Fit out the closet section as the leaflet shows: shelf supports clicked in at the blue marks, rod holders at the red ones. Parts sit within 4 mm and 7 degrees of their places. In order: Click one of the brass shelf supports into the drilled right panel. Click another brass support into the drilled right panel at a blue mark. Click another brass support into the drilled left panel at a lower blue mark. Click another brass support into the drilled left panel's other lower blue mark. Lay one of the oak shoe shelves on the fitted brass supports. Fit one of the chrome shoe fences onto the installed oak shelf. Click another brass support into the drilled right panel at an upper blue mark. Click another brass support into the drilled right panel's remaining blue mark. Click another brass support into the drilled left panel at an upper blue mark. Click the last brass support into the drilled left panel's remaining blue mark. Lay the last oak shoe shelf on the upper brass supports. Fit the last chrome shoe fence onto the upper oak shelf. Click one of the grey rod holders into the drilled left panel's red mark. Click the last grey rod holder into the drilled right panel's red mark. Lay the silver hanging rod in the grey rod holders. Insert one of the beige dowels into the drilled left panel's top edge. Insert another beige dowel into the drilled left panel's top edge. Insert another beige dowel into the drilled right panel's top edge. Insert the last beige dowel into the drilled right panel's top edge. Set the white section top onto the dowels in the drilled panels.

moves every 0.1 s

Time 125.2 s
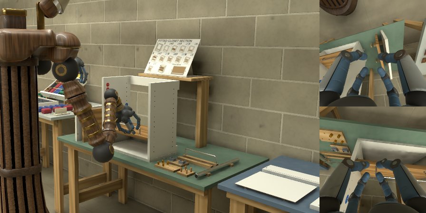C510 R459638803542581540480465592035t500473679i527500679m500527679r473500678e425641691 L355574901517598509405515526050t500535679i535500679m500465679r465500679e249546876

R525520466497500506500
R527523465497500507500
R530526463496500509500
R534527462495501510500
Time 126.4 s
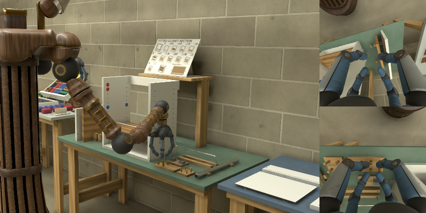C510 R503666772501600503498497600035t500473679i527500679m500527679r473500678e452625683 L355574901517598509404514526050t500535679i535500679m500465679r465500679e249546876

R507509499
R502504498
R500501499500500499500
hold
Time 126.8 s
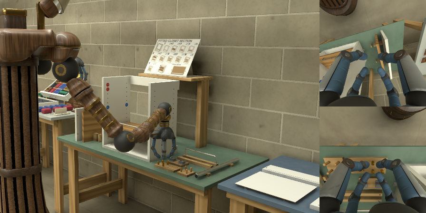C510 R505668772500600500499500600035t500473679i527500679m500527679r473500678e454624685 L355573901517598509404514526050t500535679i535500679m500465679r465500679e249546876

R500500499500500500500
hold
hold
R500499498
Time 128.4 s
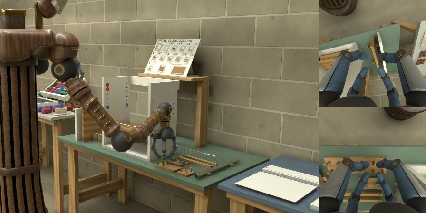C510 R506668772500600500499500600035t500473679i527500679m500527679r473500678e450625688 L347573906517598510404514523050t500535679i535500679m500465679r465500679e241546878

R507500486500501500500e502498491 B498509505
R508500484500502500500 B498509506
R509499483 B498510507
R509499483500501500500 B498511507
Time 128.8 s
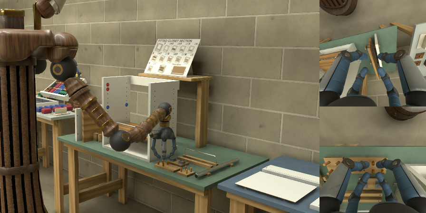C510 R505668772500600500498500600035t500473679i527500679m500527679r473500678e448624689 L339573909517598510403514521050t500535679i535500679m500465679r465500679e236546879

R509499482500501500500 B499511506
R510500481500502500500 B498512507
R511500481 B498512508
R510499480500502500500 B498512508
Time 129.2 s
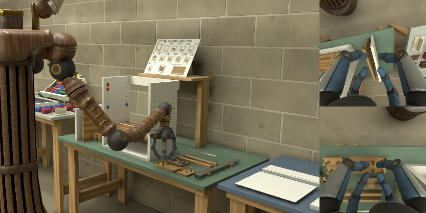C510 R506668772500600500498500600035t500473679i527500679m500527679r473500678e445625691 L332574914517598511403514519050t500535679i535500679m500465679r465500679e229546881

R511499479 B498513508
R511500478500501500500 B497514508
R511499478500502499500 B497514509
R511499478 B497514509
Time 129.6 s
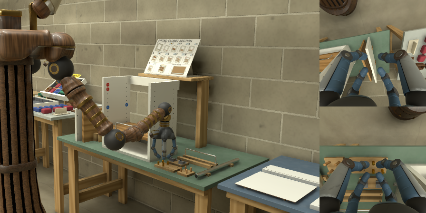C510 R506668771500600500499500600035t500473679i527500679m500527679r473500678e441625694 L324574918516598511403514517050t500535679i535500679m500465679r465500679e221546883

R512500477500502500500 B498515509
R513500476e503496488 B498515509
R513500476500502500500 B497515510
R513499475 B497516510
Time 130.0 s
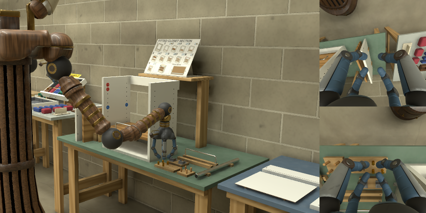C510 R506669772500600500498500600035t500473679i527500679m500527679r473500678e437624697 L313574923516598511402514514050t500535679i535500679m500465679r465500679e212546885

R513499475500502500500 B497516510
R514499475499502500500 B497516510
R514500474499502500500 B497516510
R514499474500502500500 B497517510
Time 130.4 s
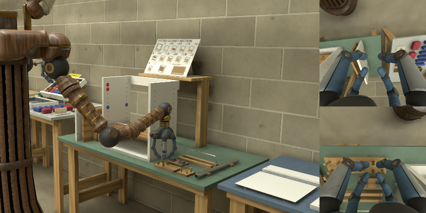C510 R506668772500600500498500600035t500473679i527500679m500527679r473500678e433623701 L302574928516598512402514511050t500535679i535500679m500465679r465500679e202546886

R513500474500502500500 B497517510
R513500474500503500500 B497516510
R514499474 B497516510
R515499473500502499500e503494488 B497517511
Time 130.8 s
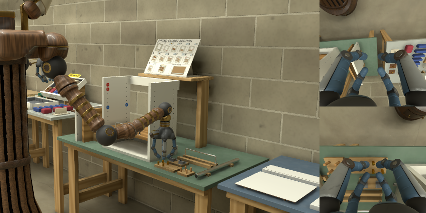C510 R506668771500600500498500600035t500473679i527500679m500527679r473500678e429622705 L290573932515598513401514508050t500535679i535500679m500465679r465500679e192546888

R514500474500502499500e503494488 B497517511
R513500474500502500500 B497517510
R514499474500502500500 B497517510
R514499474500502500500 B497517511
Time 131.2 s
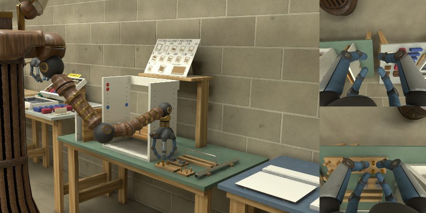C510 R506668772500600500498500600035t500473679i527500679m500527679r473500678e425620709 L278573936515598513401514504050t500535679i535500679m500465679r465500679e182546889

R513500475500502500500 B497516511
R513499475500503499500 B497516510
R514499474 B498516510
R514500475500502500500 B498516510
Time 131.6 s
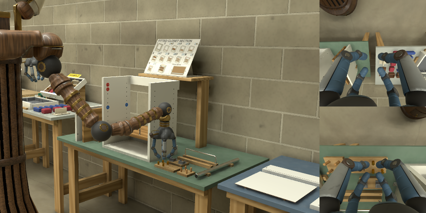C510 R506668772500600500498500600035t500473679i527500679m500527679r473500678e421619714 L268573940515598513401514501050t500535679i535500679m500465679r465500679e172546889

R513499476 B497516510
R512499476500502500500 B497516509
R512499476e504493490 B497515509
R513500476499502499500 B497515510
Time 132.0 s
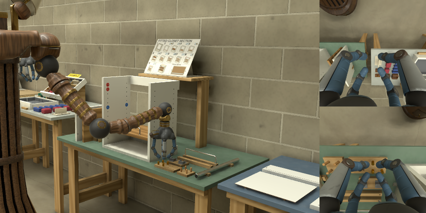C510 R505668772500600500498500600035t500473679i527500679m500527679r473500678e418616718 L256573943514598514401514498050t500535679i535500679m500465679r465500679e162546890

R513499477499502499500 B497515510
R511499478500502500500 B498514509
R511499479500502500500 B498514508
R512500479500502500500 B498514508
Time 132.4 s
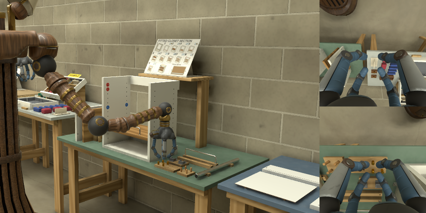C510 R506669772500600500498500600035t500473679i527500679m500527679r473500678e416614722 L246573946514598514401514495050t500535679i535500679m500465679r465500679e154546890

R511499480 B497513508
R510499480500501499500 B497512508
R509499481500502499500 B498512508
R509500482500502500500 B498512507
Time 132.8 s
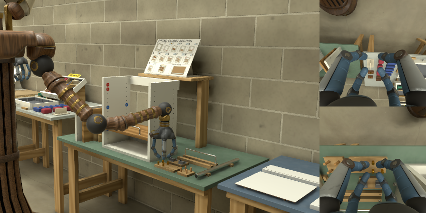C510 R505668772500600500498500600035t500473679i527500679m500527679r473500678e413612726 L237573948513598515401514493050t500535679i535500679m500465679r465500679e146546889

R509500484 B498511507
R509499484500501500500 B498511507
R508499484500502499500 B499510506
R507499485 B499509505
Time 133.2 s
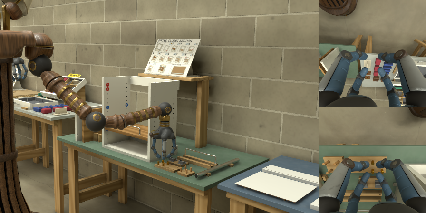C510 R505668772500600500499500600035t500473679i527500679m500527679r473500678e411609730 L229573950513598515401514491050t500535679i535500679m500465679r465500679e139546889

R507499486500501500500 B498509506
R507500487500501500500 B498509506
R506499488e504494495 B499508505
R505498489500501500500 B499507504
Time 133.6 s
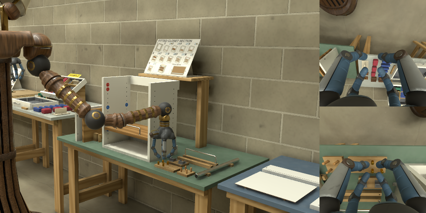C510 R505668772500600500498500600035t500473679i527500679m500527679r473500678e410607732 L223573951513598515402514489050t500535679i535500679m500465679r465500679e134546889

R505499490 B499506504
R504500491 B499505503
R504499492500501499500 B499505503
R504499493 B499505503
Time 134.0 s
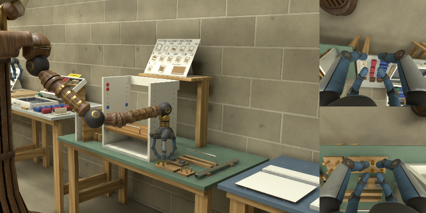C510 R506668772500600500498500600035t500473679i527500679m500527679r473500678e409606733 L220573951512598515402514488050t500535679i535500679m500465679r465500679e131546889

R502499494 B499504502
R502499495 B499503502
R502500496
B500501501
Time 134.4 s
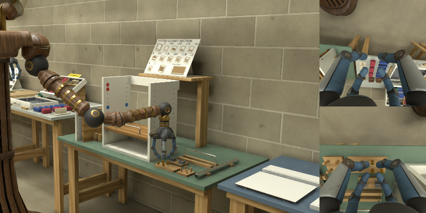C510 R505668772500600500498500600035t500473679i527500679m500527679r473500678e409605735 L217573952512598515402514488050t500535679i535500679m500465679r465500679e129546889

R500499498
hold
hold
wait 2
Re498506510
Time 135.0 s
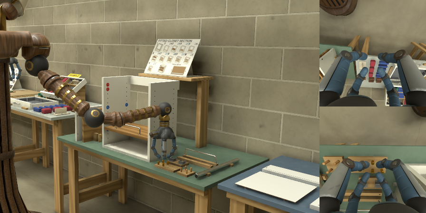C510 R505668772500600500498500600035t500473679i527500679m500527679r473500678e409605735 L217573952512598515402514488050t500535679i535500679m500465679r465500679e129546889

Re496511516
Re496511517
Re497509516
Re497508516
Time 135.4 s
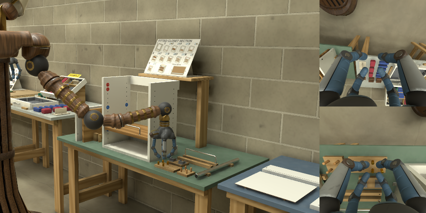C510 R506668772500600500498500600035t500473679i527500679m500527679r473500678e407610741 L217573952512598515402514488050t500535679i535500679m500465679r465500679e129546889

Re497508516
Re498507516
hold
hold
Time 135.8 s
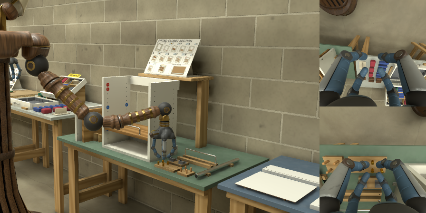C510 R505668772500600500498500600035t500473679i527500679m500527679r473500678e406613747 L217573952512598515402514488050t500535679i535500679m500465679r465500679e129546889

hold
R499510498t500501500i499500500m500498500r501500500
R498522498t500502499i497500499m500496498r503500499
R499526499t500509496i487500494m500486493r513500494
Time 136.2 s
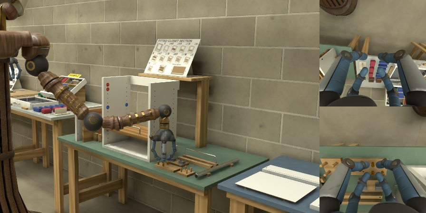C510 R505673772500600500498500600032t500474678i526500678m500526679r474500678e405614747 L217573952512598515402514488050t500535679i535500679m500465679r465500679e129546889

R499522499t500501500i500499500m500499500r500499500
R499512499t500505497i492500496m500492496r508500496
Rt500497502i504500503m500505503r495500503
Rt500502500i497500499m500497499r503500499
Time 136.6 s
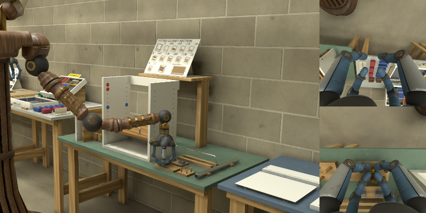C510 R505680772500600500498500600020t500479676i519500676m500518675r481500675e404615748 L217573952512598515402514488050t500535679i535500679m500465679r465500679e129546889

Rt500507496i489500494m500489494r511500494
Rt500498501i503500502m500504502r497500502
Rt500499501i501500501m500501501r499500501
R499499500t500503499i496500498m500497498r504500498
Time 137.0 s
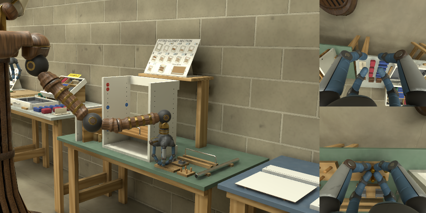C510 R505680772500600500498500600020t500479677i519500676m500518676r481500676e404615748 L217573952512598515402514488050t500535679i535500679m500465679r465500679e129546889

R499499501t500497502i505500503m500505503r495500503
hold
Rt500495503i508500504
hold
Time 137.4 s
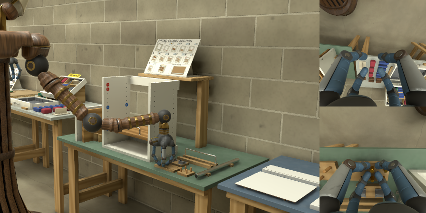C510 R505679772500600500498500600027t500476679i523500679m500523679r477500679e404615748 L217573952512598515402514488050t500535679i535500679m500465679r465500679e129546889

hold
Rt500505500i495500500m500495500r505500500
hold
Rt500505500i494500500m500495500r506500500
Rt500505500i494500500m500495500r506500500
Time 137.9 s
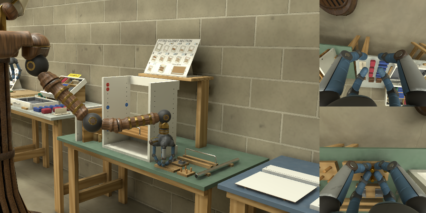C510 R505679772500600500498500600018t500481679i519500679m500519679r481500679e404615748 L217573952512598515402514488050t500535679i535500679m500465679r465500679e129546889

Rt500505500i494500500m500495500r506500500
Rt500505500i494500500m500494500r506500500
Rt500505499i494500499m500494499r506500499
Rt500501499i497500498m500498499r503500498
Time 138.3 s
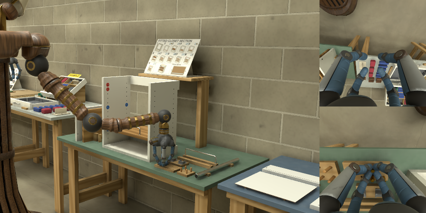C510 R505679772500600500498500600009t500486680i514500680m500514680r486500680e404615748 L217573952512598515402514488050t500535679i535500679m500465679r465500679e129546889

Rt500510494i485500491m500486491r515500491
Rt500518488i473500481m500474482r527500481
Rt500524484i465500474m500467475r535500474
Ri466500475r534500475
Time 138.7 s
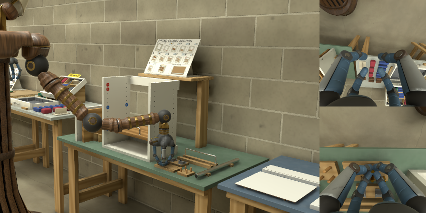C510 R505680772500600500498500600005t500488678i512500679m500512678r488500679e404615748 L217573952512598515402514488050t500535679i535500679m500465679r465500679e129546889

Rt500522485
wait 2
R499491500
R499482500
R499478499
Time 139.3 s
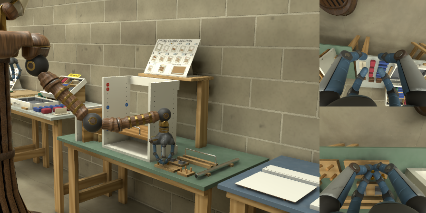C510 R505676772500600500498500600005t500488678i512500679m500512678r488500679e404615748 L217573952512598515402514488050t500535679i535500679m500465679r465500679e129546889

R497477499500499500500
R487476498498497496500
R476476498495495491500
R469477498494494489500
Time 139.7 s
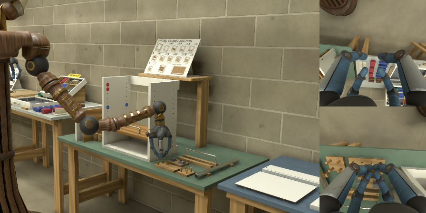C510 R500665772508600496494504600005t500488678i512500678m500512678r488500679e397620745 L217573952512598515402514488050t500535679i535500679m500465679r465500679e129546889

R465478498493492488500
R463480498492491486500
R460479502491491485500
R458474508489490484500
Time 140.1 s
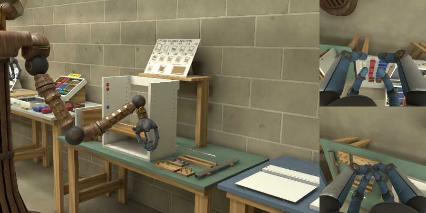C510 R484655771531594487483518597005t500488678i512500678m500512678r488500679e377634744 L217573952512598515402514488050t500535679i535500679m500465679r465500679e129546889

R458468515487489483500
R462463524485490482500
R467461531484491483500
R473461537484491484500
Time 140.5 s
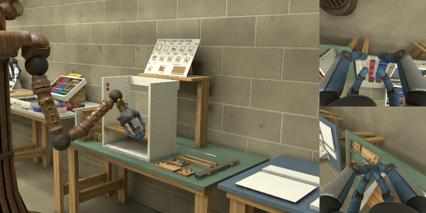C510 R469638781557578476477544587005t500488678i512500678m500512678r488500679e357644753 L217574952512598515402514488050t500535679i535500679m500465679r465500679e129546889

R482463541483492485500
R491465546482493485500
R503470549480494486500
R516478551479496487500
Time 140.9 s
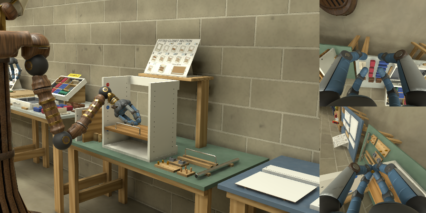C510 R465622801576555465480570568005t500488678i512500678m500512678r488500679e362643757 L217574952512598515402514488050t500535679i535500679m500465679r465500679e129546889

R527485550480497489500e558475509
R535493547481498491500e557471515
R541498544482499492500e551469523
R543501542483500493500e546468530
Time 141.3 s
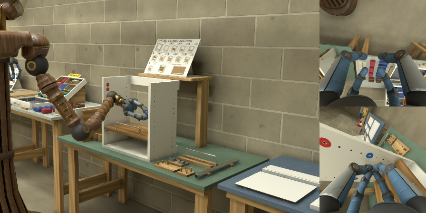C510 R480617822582531453491590543005t500488678i512500678m500512678r488500679e387630764 L217573952512598515402514488050t500535679i535500679m500465679r465500679e129546889

R542502539484501495500
R538503536485502497500
R534502534486503497500
R527501529488504498500
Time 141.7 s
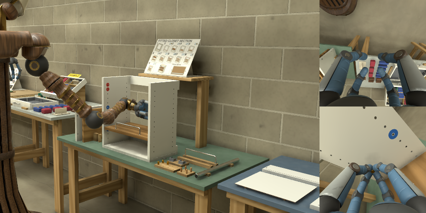C510 R498617839581512442500598520005t500488678i512500678m500512678r488500679e403615782 L217574952512598515402514488050t500535679i535500679m500465679r465500679e128546888

R519500523489506500500
R515499519490507501500
R514499516492507502500
R514500507495505502500
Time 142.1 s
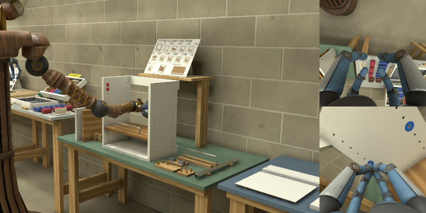C510 R505616848573501432501600503005t500488678i512500678m500512678r488500679e407603803 L217574952512598515402514488050t500535679i535500679m500465679r465500679e128546888

R512500498497503501500
R508501495
hold
R501501498500499501500
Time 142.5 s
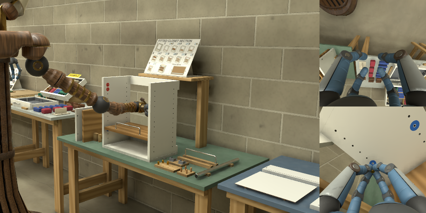C510 R509616848571500430501600500005t500488678i512500678m500512678r488500679e407599808 L217573952512598515402514488050t500535679i535500679m500465679r465500679e128546888

R500500498
hold
hold
hold
hold
